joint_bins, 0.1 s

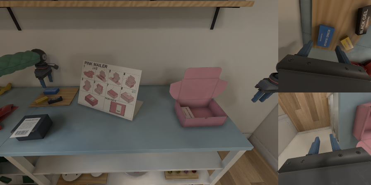R joints 122 88 -120 107 89 -83 16, 645 -664 148, 14 0 -99, -3 100 0, 34. L joints 94 50 -102 56 89 -84 97, 952 647 91, 0 13 -99, -100 0 0, 76. Torso joints 609. Base. Head -2 35. Camera 149 -4 565, 81 -3 -58, -3 -100 0

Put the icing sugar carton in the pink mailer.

128 128 128 128 128 128 128 78 128 128 128 128 128 128 128 175 128 128 128 128 128 128
